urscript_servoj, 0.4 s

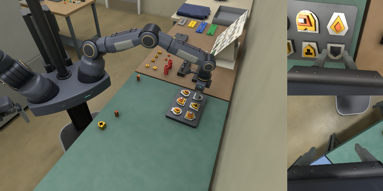R joints -11 1 -11 113 -22 67 9, 352 -272 240, 0 0 -100, 0 100 0, 110. L joints 32 57 -21 40 3 71 -13, 520 604 56, 0 0 -100, -48 88 0, 45. Torso joints 534. Base. Camera 950 -57 807, -58 38 -72, 55 83 -1
servoj([-0.1947, 0.0159, -0.1943, 1.9748, -0.3763, 1.1779, 0.1505]) # right
rq_move(0) # right
servoj([0.5579, 1.0027, -0.3729, 0.6990, 0.0570, 1.2362, -0.2352]) # left
rq_move(150) # left
set_torso([0.534])
set_base([0.000, 0.000, 0.0000])

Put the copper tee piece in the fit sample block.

servoj([0.4912, 0.6614, -0.3609, 1.2998, -0.0421, 0.9716, -0.4953]) # left
rq_move(177) # left
set_base([0.000, 0.000, -0.0003])
